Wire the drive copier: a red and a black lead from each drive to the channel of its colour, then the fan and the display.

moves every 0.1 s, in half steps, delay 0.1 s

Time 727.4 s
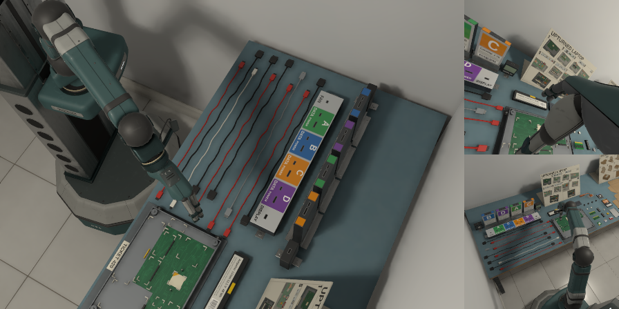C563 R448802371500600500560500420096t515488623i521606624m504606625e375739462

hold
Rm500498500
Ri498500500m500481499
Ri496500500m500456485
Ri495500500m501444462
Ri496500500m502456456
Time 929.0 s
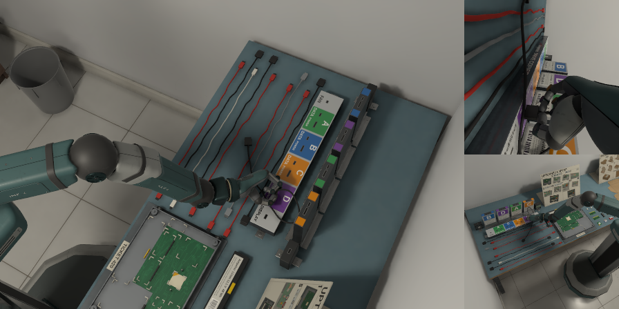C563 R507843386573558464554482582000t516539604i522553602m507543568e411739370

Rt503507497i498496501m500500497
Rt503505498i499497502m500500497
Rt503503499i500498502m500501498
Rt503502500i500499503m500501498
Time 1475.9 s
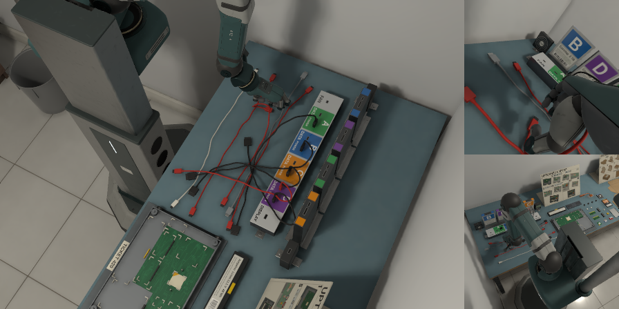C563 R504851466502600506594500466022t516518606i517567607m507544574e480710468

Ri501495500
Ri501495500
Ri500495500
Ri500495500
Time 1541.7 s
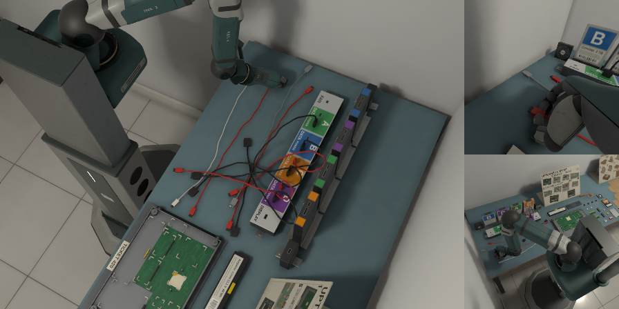C563 R507858494518588544593499464002t519534606i518559607m506544567e473726479

hold
Rm500501498
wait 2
R499488498
R498470497
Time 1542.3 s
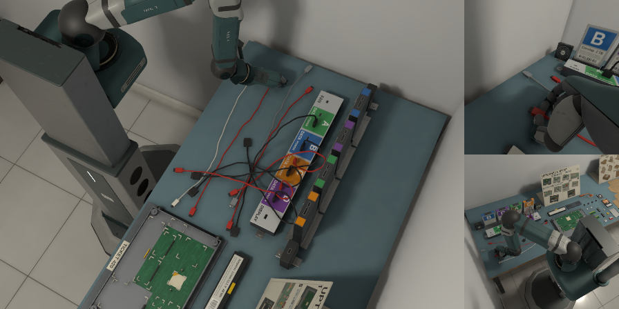C563 R507858494518588544593499464002t518534606i518559608m506545564e472725479

R499450496t501509495i502491495m500501499
R501438492500502500500t500505497i501494497
R513432477501508502500t500504498i501495498
R528430461503514500500
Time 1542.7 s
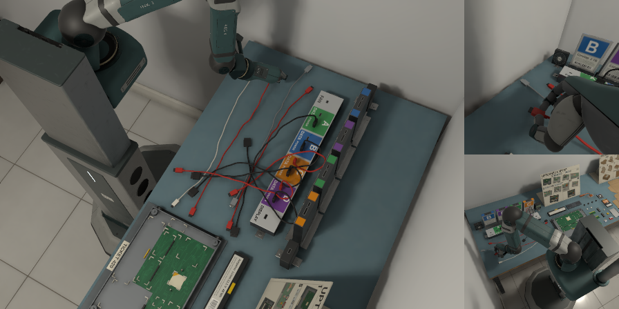C563 R507847492518588544593499462003t518534606i518559608m506545563e469712477

R537436443503518500500
R542444434504520502500i501495497
R541448429504522502500
R535450432504520502500
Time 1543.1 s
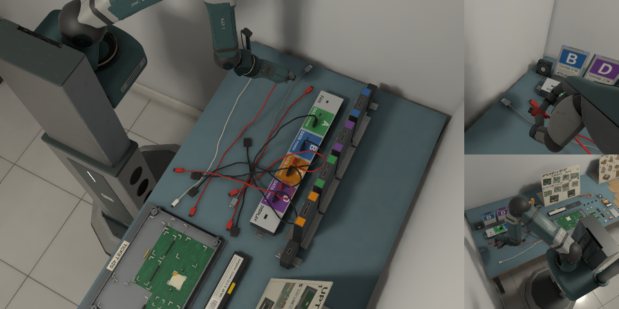C563 R515834480523587543587502450003t518534606i518559608m506546563e464701467

R521468456503512500500
R508488481
hold
hold
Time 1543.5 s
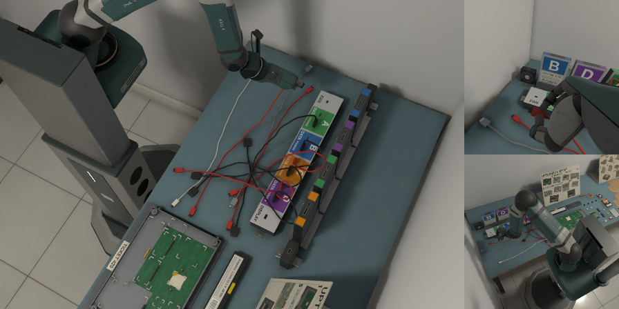C563 R519828473526587543583503444003t518534606i518559608m506546563e462697464

R499500498500500500500
hold
B498500500
B491500501
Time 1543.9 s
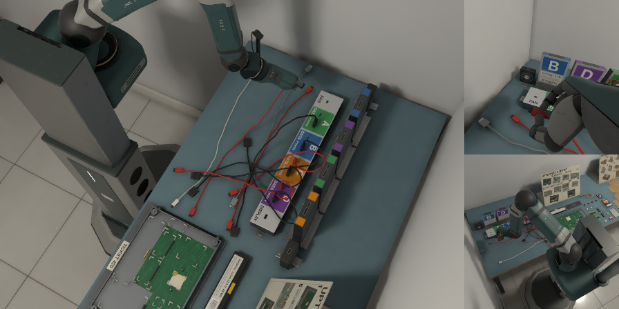C563 R519828473526587543583503444003t518534606i518559608m506546563e462697464

R500500500 B480500503
B470500505
B460500507
B452500508
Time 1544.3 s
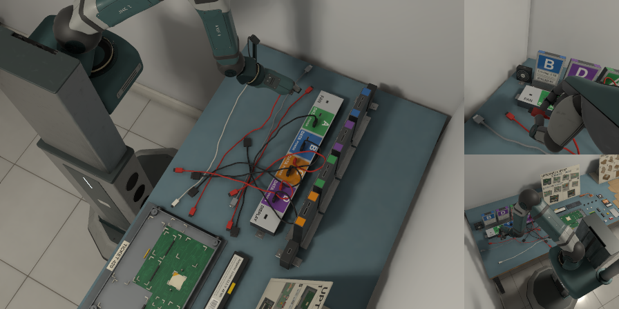C563 R514828466526587543583503444003t518534606i518559608m506546563e456698454

B445499509
B439499510
B434499510
B432499509
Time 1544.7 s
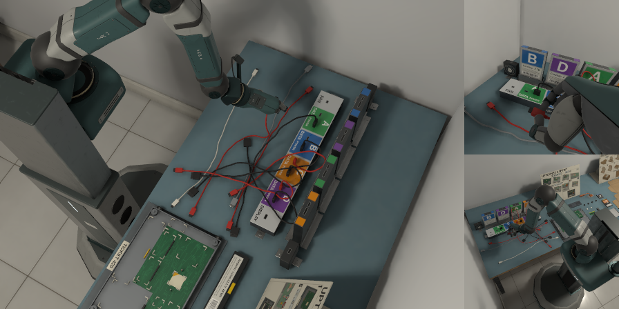C563 R502829448525587544585503447003t518534606i518559608m506546563e444698434

B431499510
B431499510
B433499510
B438499509
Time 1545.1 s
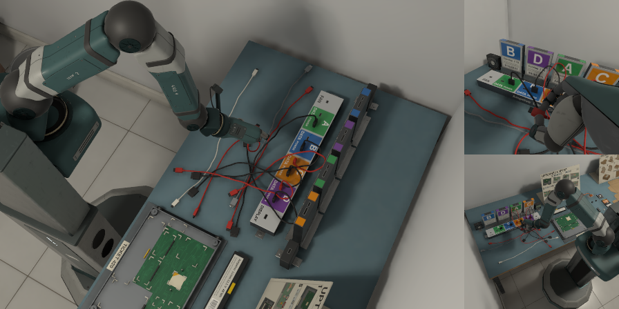C563 R488828426523587544586503450003t518534606i518559608m506546563e431698410

B443500508
B449500507
B457500507
B467500506
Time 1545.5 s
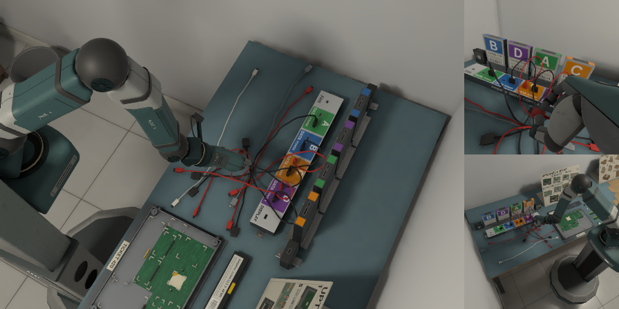C563 R478828407522586545588503452003t518534606i518559608m506546563e421698392

B477500504
B487500502
hold
hold
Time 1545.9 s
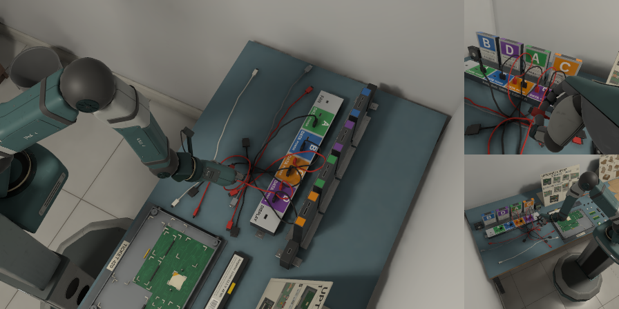C563 R474828400522586545588503453003t518534606i518559608m506546563e419698386

hold
hold
hold
hold
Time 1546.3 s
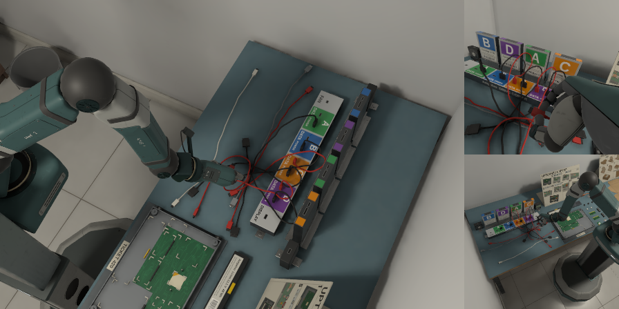C563 R474828401522587545588503452003t518534606i518559608m506546563e419698386

hold
R544496505
R586490509
R606486511498498501500
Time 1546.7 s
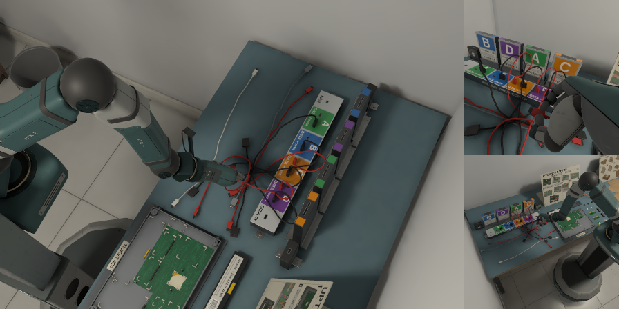C563 R481828401522586545588503453003t518534606i518559608m506546563e420699386

R605480509497498499500t501506497i501494496
R602474509t501507497i501492496
R601470507499500498500t501508496i502491495
R602470509t501509496
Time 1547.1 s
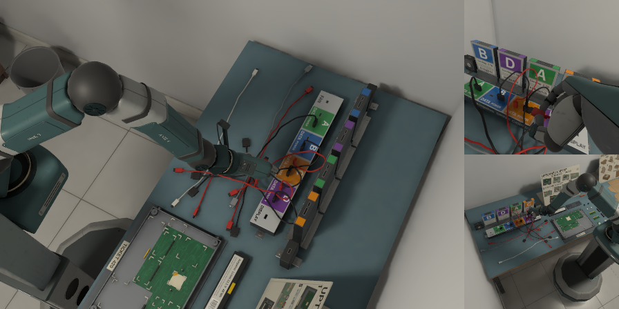C563 R503824404521587544589502454003t518534606i518559608m506546563e422703386

R602468509499498498500t501510495i502489494
R600470508
R600470508499498498500t501511495i502488494
R600472508499498498500
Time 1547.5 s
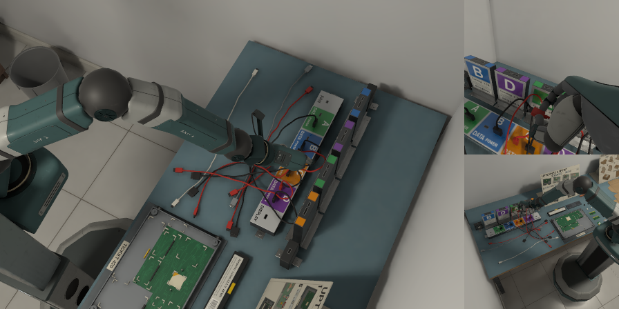C563 R525817406521587544589502454003t519534606i518558608m506546563e426711387

R594476507499498498500
R577492506499498498500
R556508502
R529524501
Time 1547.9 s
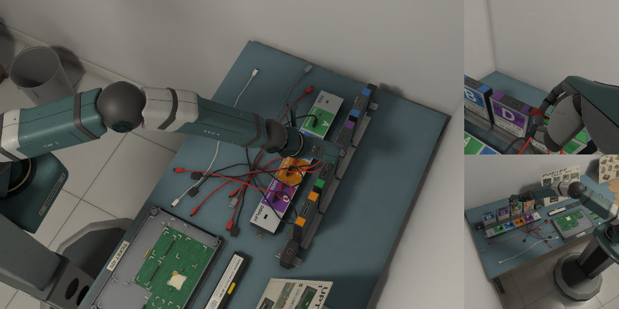C563 R543814408520588543590501456003t519534606i518558608m506546563e430725387

R509530499t500510495i502490494
R500520500t500507497i501493496
R499508498t500505498i501495497
R499502498499500498500
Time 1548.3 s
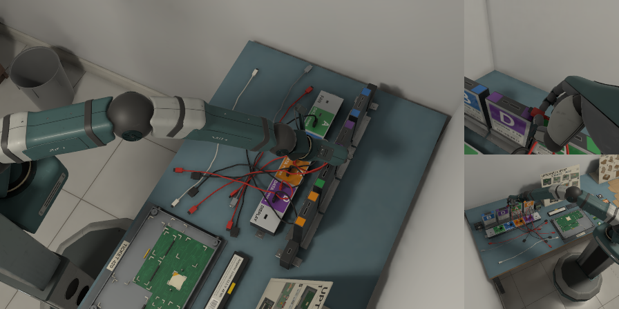C563 R545818408521588543590500455003t519534606i518558608m506546563e431729387

hold
R500498500
hold
hold
R498508501502502499500t500504498i501496497
